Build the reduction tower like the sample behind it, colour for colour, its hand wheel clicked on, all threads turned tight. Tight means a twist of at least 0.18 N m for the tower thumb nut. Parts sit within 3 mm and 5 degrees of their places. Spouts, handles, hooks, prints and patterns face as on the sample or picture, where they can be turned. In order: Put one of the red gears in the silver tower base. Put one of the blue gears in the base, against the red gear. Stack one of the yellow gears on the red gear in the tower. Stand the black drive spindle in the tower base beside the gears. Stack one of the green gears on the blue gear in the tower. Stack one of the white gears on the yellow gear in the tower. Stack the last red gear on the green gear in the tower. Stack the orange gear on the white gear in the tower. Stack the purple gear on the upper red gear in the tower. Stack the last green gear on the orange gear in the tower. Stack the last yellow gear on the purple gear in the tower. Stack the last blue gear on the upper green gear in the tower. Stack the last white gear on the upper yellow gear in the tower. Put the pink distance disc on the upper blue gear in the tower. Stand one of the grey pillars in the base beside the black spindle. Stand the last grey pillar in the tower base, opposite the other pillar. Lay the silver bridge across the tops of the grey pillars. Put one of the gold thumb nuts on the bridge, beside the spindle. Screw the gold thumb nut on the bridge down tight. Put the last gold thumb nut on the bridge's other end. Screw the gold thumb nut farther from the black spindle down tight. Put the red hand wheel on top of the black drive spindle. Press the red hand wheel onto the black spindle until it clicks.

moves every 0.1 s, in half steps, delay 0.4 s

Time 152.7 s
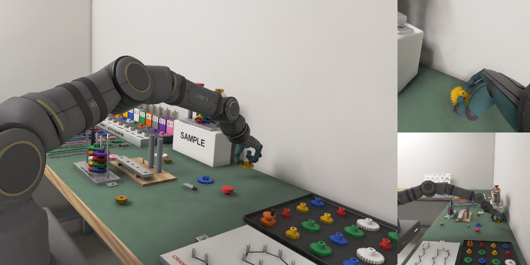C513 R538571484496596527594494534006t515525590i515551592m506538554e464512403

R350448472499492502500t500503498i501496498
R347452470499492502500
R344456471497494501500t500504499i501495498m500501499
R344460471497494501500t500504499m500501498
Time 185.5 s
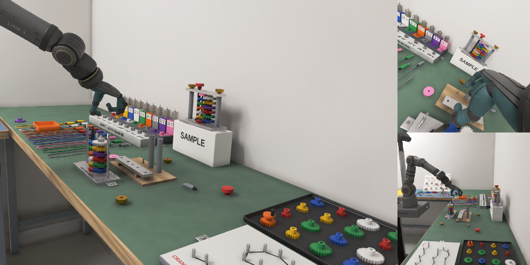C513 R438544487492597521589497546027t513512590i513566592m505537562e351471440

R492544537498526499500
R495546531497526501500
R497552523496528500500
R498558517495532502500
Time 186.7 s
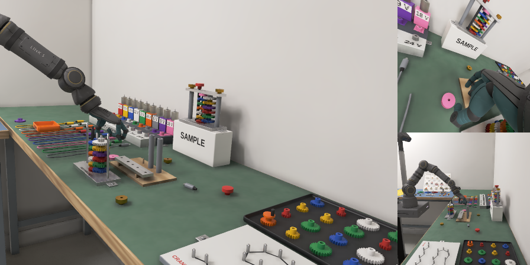C513 R436569507501599516600500492027t513512590i513566592m505537562e347483471

hold
hold
hold
hold
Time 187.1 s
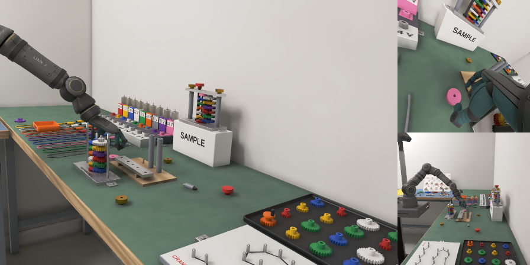C513 R435575507503599514598500480027t513512590i513566592m505537562e346489478

hold
R504506500
R508516502
R511526506
R511532506
R507532504
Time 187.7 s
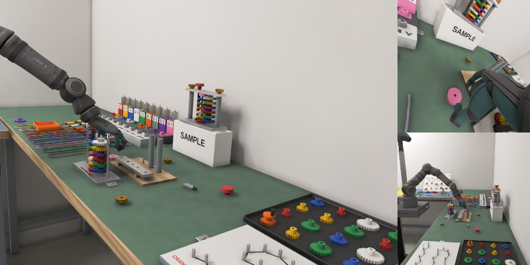C513 R435575507503599514598500479027t513512590i513566592m505537562e345489478

R504524500t500502500i500497500
R503514499t501504500i501495500
R503508499t501504500i501495500
Rt501504500i501495500
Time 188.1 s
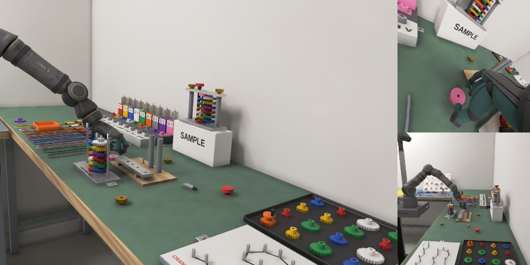C513 R437579508503599514598500479027t513512590i513566592m505537562e347492480

R500502500i500495500
Rt500498500i500499499
Rt499501500i500497499m500500499
Rt500502499i501496498m500500497
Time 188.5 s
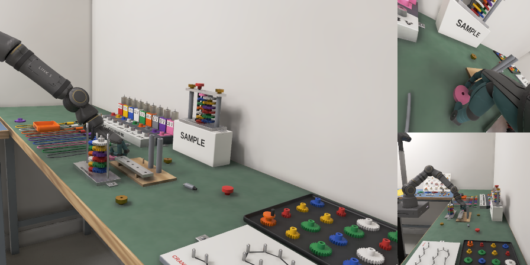C513 R437583508503599514598500479022t513515590i514562592m505537562e348493481

Rt500503500
Rt501504500i501495499m500500497
Rm500500497
R503492499t500504499
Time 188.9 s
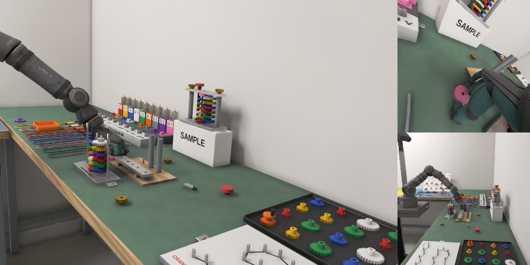C513 R437583508503599514598500479021t513515590i514561591m505537562e348494482

R503480499m500500497
R503456499t500503499
R502438496500498500500t500501499i500497499m500500498e486474479
R506430489500488500500e494462465
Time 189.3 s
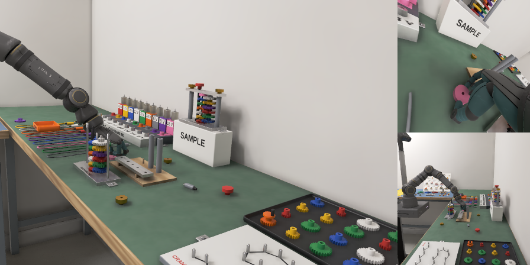C513 R437583508503599514598500479020t514516590i514560591m505537558e348493481

R508434484499476502500m500500501
R514444478499470502500t500501500
R513454475500468500500
R511460474500468500500
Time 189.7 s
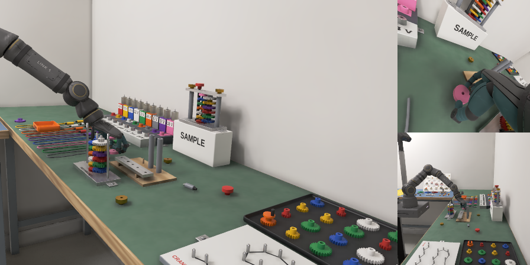C513 R437576508503599514598500479019t514517591i514560591m505537555e347491479

R512460472502466501500
R510460469502466501500
R510458464502464501500
R508456463500464500500
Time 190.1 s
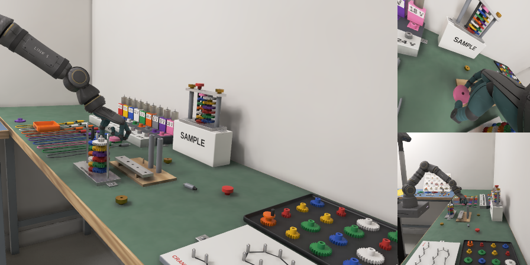C513 R439566505500599513600500495020t514517591i514561591m505537556e349482470

R507458461500462500500
R502462458500462500500
R497466453500462500500
R496466453500462500500
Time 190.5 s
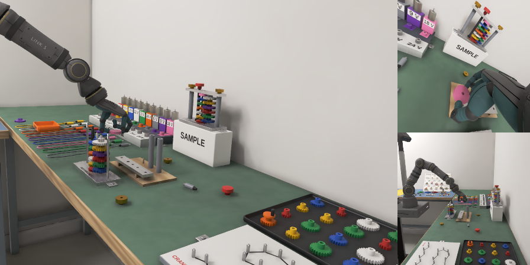C513 R441559500497599514599501516020t514517591i514561591m505537556e354476456

R495468450500462500500
R485470438500452500500
R477472427500444500500
R474478430500446500500
